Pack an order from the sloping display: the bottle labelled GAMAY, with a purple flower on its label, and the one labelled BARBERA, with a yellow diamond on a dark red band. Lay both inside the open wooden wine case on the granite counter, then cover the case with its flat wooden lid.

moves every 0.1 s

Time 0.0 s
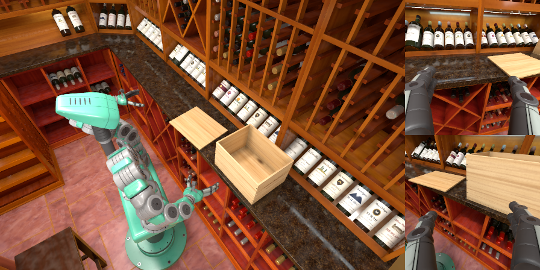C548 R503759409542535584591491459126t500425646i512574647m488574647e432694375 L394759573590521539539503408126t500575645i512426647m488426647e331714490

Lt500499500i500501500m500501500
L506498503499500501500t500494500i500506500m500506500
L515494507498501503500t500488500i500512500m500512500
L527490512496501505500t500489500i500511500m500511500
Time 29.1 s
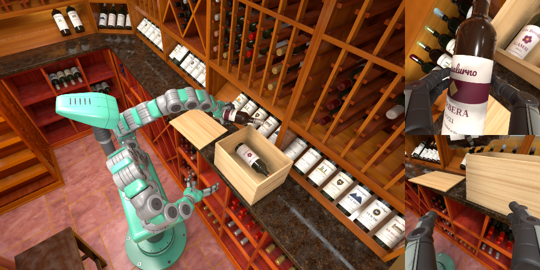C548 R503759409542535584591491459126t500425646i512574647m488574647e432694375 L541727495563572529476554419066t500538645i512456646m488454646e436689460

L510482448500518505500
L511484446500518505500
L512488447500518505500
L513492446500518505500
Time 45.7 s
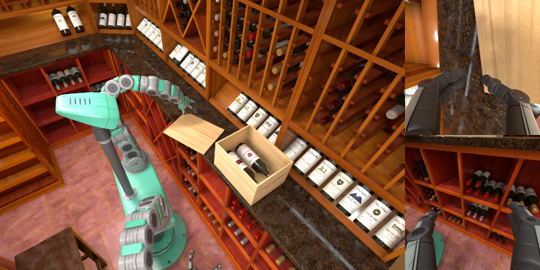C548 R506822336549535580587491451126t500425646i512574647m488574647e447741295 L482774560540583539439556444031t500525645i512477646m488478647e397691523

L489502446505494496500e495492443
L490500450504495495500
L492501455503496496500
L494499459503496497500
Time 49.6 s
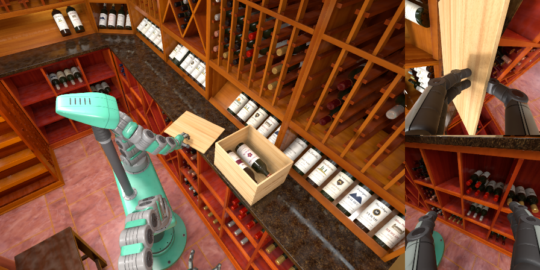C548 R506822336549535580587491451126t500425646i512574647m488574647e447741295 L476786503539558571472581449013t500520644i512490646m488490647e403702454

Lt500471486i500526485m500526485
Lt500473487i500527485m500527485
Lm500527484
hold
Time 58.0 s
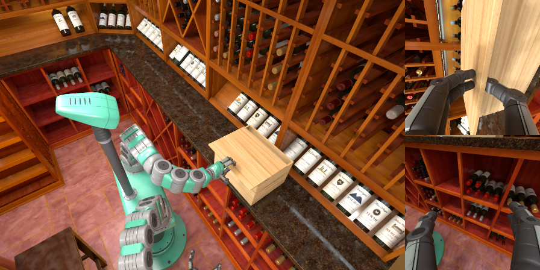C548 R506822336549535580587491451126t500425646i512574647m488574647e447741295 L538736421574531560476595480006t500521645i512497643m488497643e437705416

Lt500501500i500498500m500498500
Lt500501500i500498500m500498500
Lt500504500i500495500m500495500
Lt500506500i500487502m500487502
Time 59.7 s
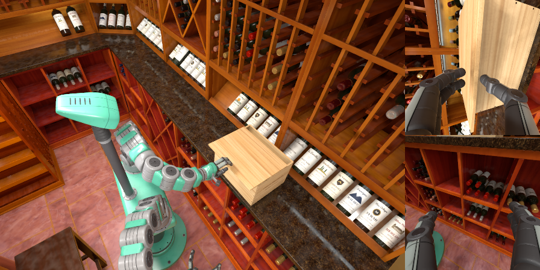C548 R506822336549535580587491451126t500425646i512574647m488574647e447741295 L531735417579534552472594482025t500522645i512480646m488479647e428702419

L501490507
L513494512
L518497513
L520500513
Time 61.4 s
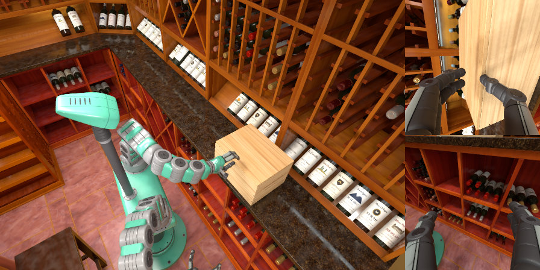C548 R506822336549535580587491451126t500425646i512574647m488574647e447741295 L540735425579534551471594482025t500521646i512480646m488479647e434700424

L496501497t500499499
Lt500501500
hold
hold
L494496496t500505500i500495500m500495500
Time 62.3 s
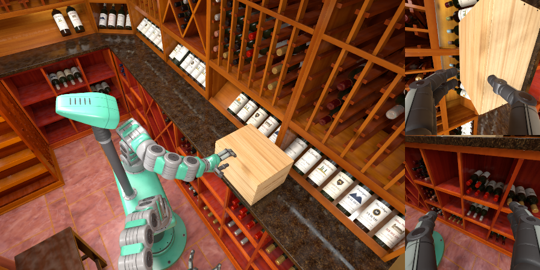C548 R506822336549535580587491451126t500425646i512574647m488574647e447741295 L533726419576543549464590477059t500539645i512463646m488463647e431696424

L485469491494500509500
L489474492495500507500
L492483495497500505500
L496490497499500502500
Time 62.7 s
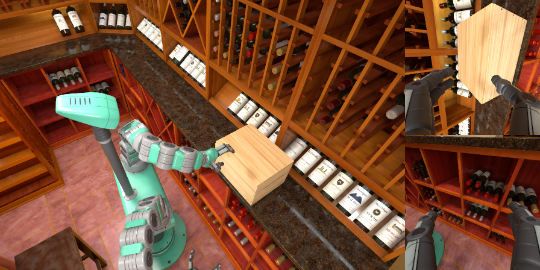C548 R506822336549535580587491451126t500425646i512574647m488574647e447741295 L529717416572553545455585471069t500544645i512458646m488458647e432691425

hold
L500500500
hold
hold
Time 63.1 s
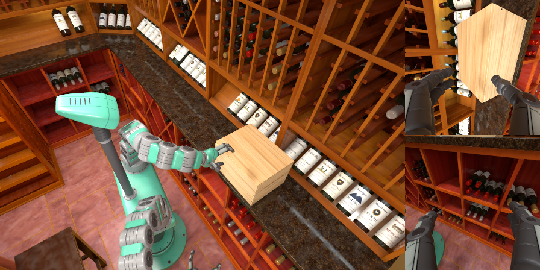C548 R506822336549535580587491451126t500425646i512574647m488574647e447741295 L528716416571553546455585471069t500544645i512458646m488458647e432691425

hold
hold
hold
hold
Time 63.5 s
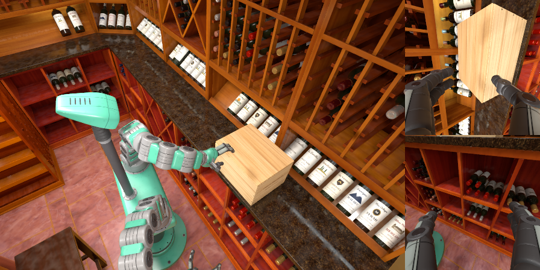C548 R506822336549535580587491451126t500425646i512574647m488574647e447741295 L528716416571553546455585471069t500544645i512458646m488458647e432691425

hold
hold
hold
hold
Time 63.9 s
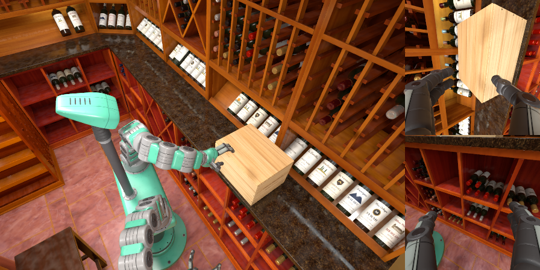C548 R506822336549535580587491451126t500425646i512574647m488574647e447741295 L528716416571553546455585471069t500544645i512458646m488458647e432691425

done
